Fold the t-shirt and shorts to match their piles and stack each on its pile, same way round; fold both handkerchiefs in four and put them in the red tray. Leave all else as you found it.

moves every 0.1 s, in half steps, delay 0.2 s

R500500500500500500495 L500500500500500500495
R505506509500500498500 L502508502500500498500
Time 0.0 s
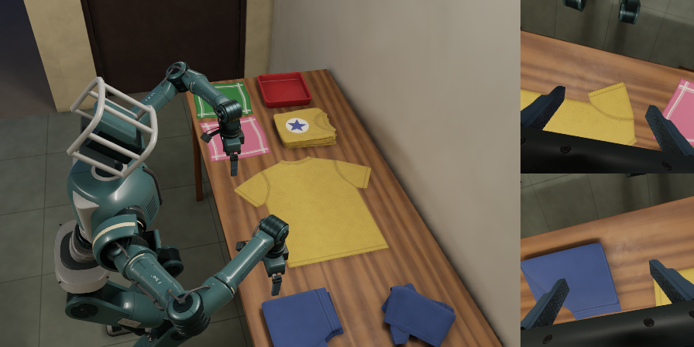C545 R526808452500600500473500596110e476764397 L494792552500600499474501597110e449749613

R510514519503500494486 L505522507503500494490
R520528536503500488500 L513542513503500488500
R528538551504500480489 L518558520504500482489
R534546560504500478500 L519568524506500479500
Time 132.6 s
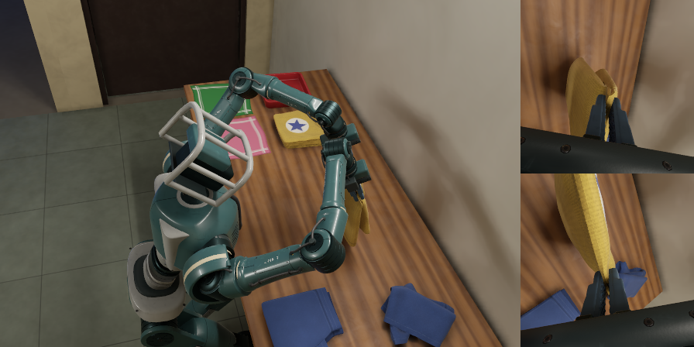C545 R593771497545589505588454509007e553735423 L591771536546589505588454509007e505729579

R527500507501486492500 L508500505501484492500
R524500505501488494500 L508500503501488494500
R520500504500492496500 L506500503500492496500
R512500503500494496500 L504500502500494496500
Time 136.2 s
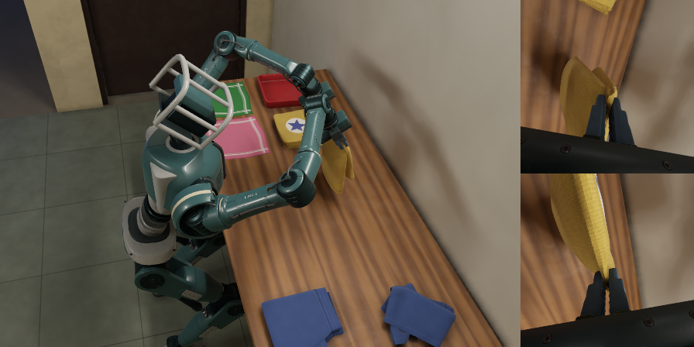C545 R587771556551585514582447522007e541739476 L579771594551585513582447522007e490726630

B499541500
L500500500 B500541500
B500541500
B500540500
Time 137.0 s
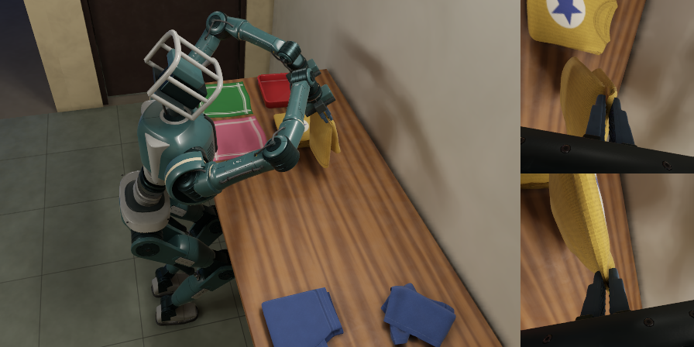C545 R578771590551585514582447522007e532739510 L570771628551585513582447522007e481726663

B500535500
B500534500
B500532500
B500530500
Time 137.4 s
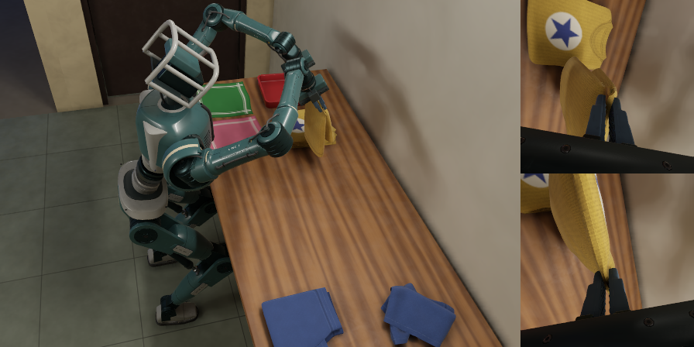C545 R574771604551585514582447522007e528739525 L566771642551585513582447522007e477726678

B499528500
B499526500
B500524500
B500521500
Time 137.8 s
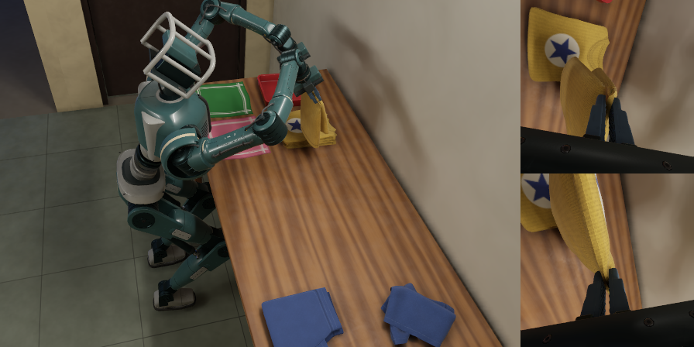C545 R571771617551585514582447522007e524739537 L562771655551585513582447522007e473726691

B500519500
B500517501
B500515500
B500512500
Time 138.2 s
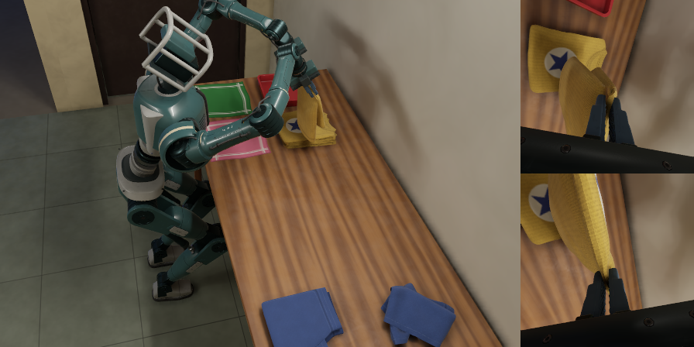C545 R568771625551585514582447522007e522739546 L560771663552585513582447522007e471726700

B500509500
B500507500
hold
hold
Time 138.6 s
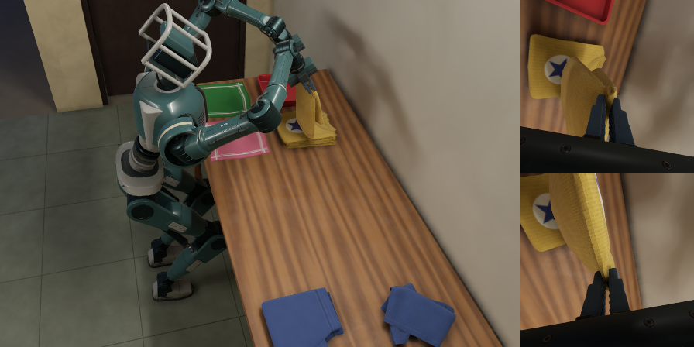C545 R567771630551585514582447522007e521739551 L559771668551585513582447522007e469726705

hold
hold
hold
hold
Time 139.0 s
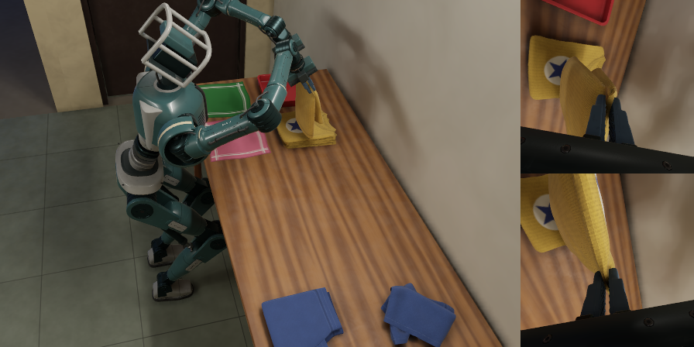C545 R567771630551585514582447522007e520739552 L559771668551585513582447522007e469726706

hold
R500500500
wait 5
R504500502 L504500502
R509500505 L509500505
R517500510 L517500512
R525500515500500498500 L524500517500500498500
R532500520 L532500520
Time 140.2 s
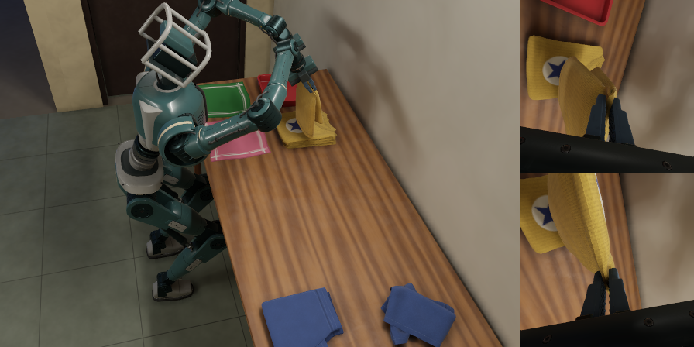C545 R568771631551585514582447522007e521739553 L560771669551585513582447522007e470727706

R538500522500500498500 L538500522
R540500523 L540500525502500498500
R542500521500500496500 L542500525
R542500521 L542500523
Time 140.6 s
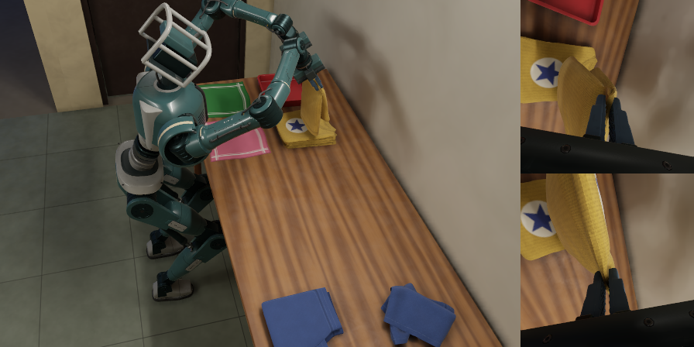C545 R576771635552584514582446521007e522740558 L567771673552584513581446522007e473729705

R542500521 L542500521500498496500
R540502521500498498500 L542500521
R542502521500498496500 L542502521
R546504521502500496500 L546506521500500496500
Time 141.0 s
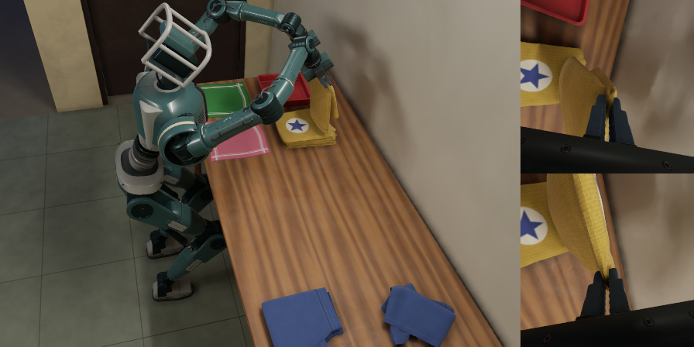C545 R584771640553584514581445521007e523742566 L576771678553583514581445521007e478732703

R548508521502500496500 L550510522
R548514519501500494500 L548514521502500496500
R542518517 L542518517502500496500
R529520511500500496500 L531520513
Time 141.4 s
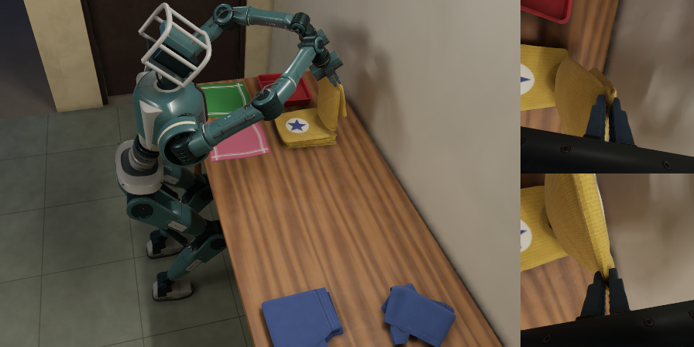C545 R594773644555582515580443521007e524746575 L586773682555583514580444521007e484737700

R517520508 L517522508500498496500
R504520500 L502520502
R494520497500500498500 L494518499500500498500
R492516497 L492514499
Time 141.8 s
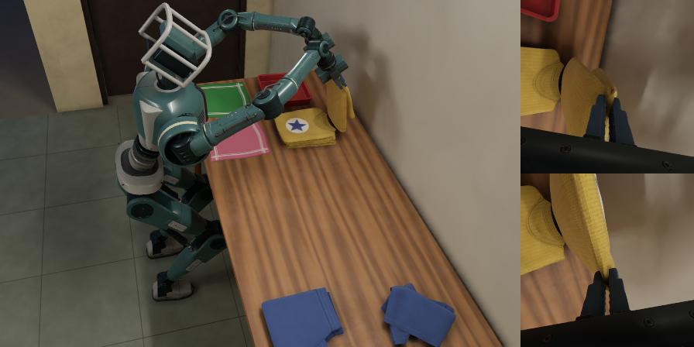C545 R600777646556581515579442521007e524750580 L591777684556581515578442521007e489742698

R494510497 L494510499
L496506500
hold
R500500500
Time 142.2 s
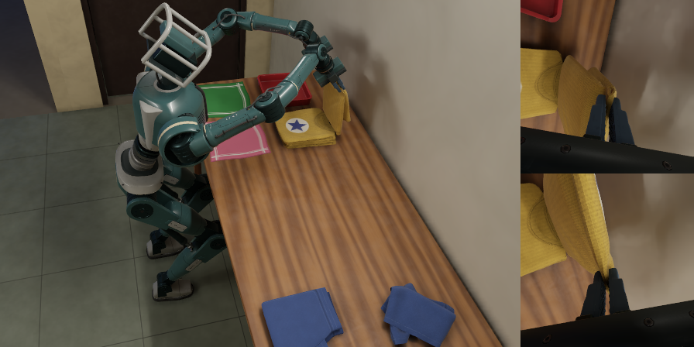C545 R598780646557581515578441520007e526750577 L590780684557581515578441520007e487742700

hold
hold
hold
hold
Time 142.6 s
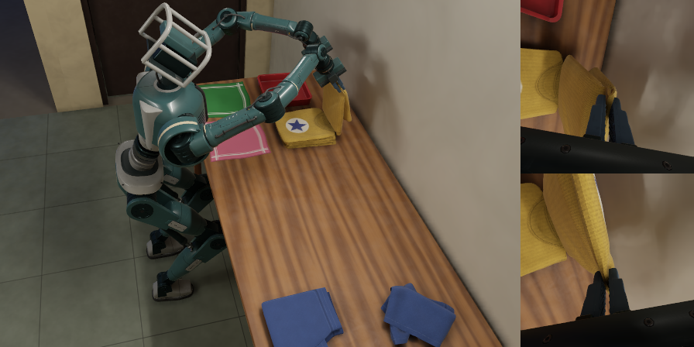C545 R598780646557581515578441520007e526750577 L590780684557581515578441520007e487742700

hold
hold
hold
hold
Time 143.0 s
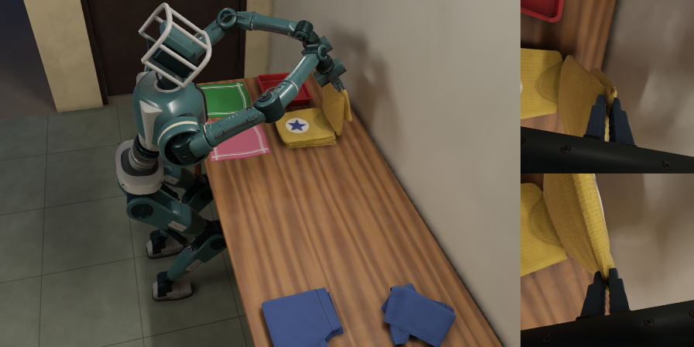C545 R598780646557581515578441520007e526750577 L590780684557581515578441520007e487742700

hold
hold
hold
hold
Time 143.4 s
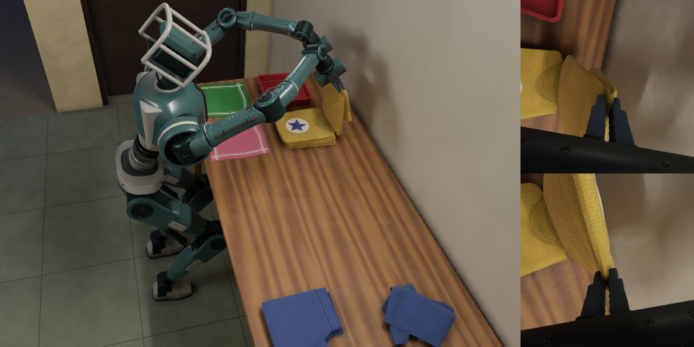C545 R598780646557581515578441520007e526750577 L590780684557581515578441520007e487742700

R492504497 L492504499
R484510496500500498500 L484508496500500498500
R477516493 L475514493
R471520491500500498500 L469520490500500496500
R465524488500500496500 L465526492
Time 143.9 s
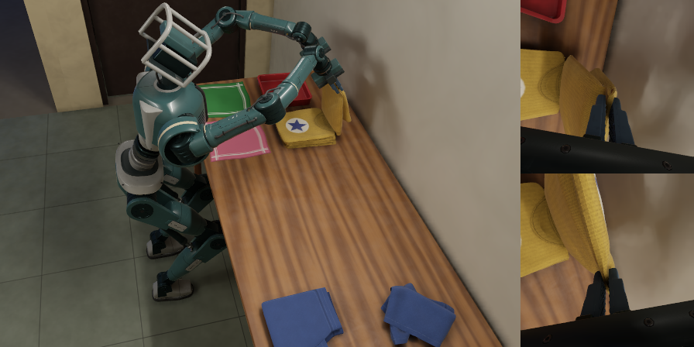C545 R596782646557581515578441520007e526750575 L588781683557581515578441520007e486741702

R463526490 L463526490500500498500e474480517
R463528490500500498500 L463528490500500498500
R465528488500500498500 L463528490500498496500
R465530488 L465530490
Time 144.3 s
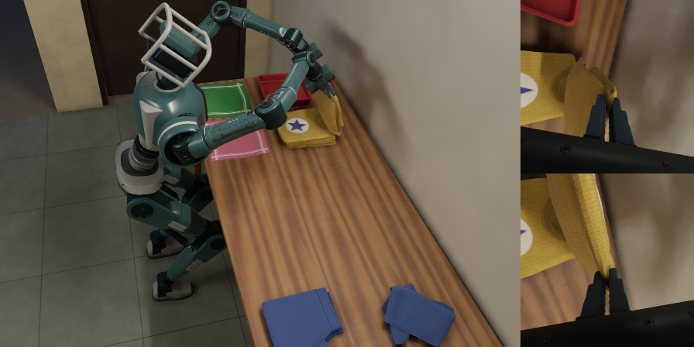C545 R589787644559579516577439520007e527749567 L580786681559579515577439520007e481738706

R465530490500500498500 L465528490500500498500
R467532490500500496500 L465530492
R467532490e498496482 L465532492500500498500e488502517
R467532490 L467532490e491512523
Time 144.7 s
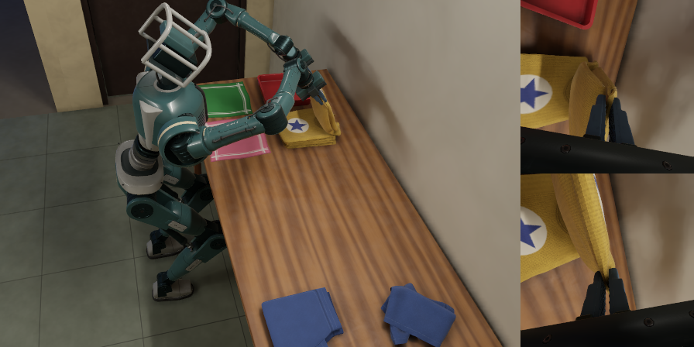C545 R581793641560578516576438519007e527749562 L573793679560578516576438520007e477735709

R469530490500500498500 L467530490502500498500e497520528
R473530491 L471528493502500496500e499524528
R475528493500500498500 L477526493e499526526
R482520496 L482520496e502522518
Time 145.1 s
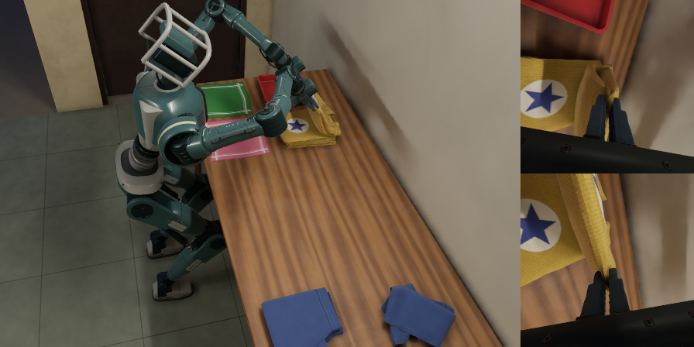C545 R574800639561577517575436519007e527749558 L565799677561577516575437519007e475737714

R490512497 L488512499e500516514
R494506497
hold
L500500500
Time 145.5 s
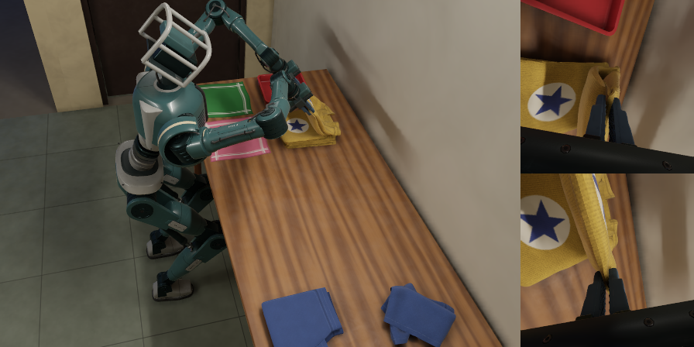C545 R570804639562577517574436519007e527750556 L562803677562577517574436519007e475742718

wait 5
R494506499 L494508499
R488516497 L488516497
R481528494498500500500 L481526494e502520514
R475534491498500502500 L473534491498500502500e510562535
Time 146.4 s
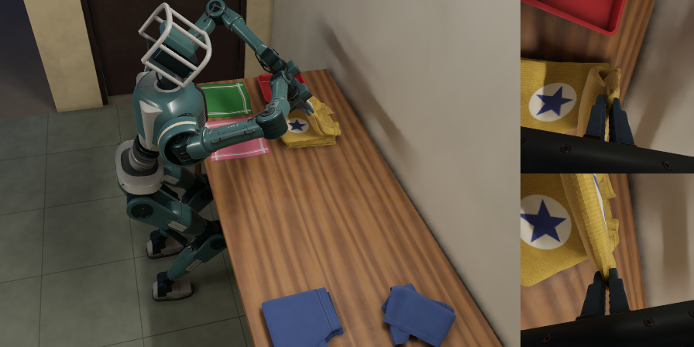C545 R570804639562577517574436519007e527750556 L561804676562577517574436519007e475742718

R471538493 L469540492e515594548
R471540493500500502500 L470540497500498502500e513600542
R469542490500500502500 L470540495500498502500e513594528
R469542490498500504500 L471540493500500502500e508586521
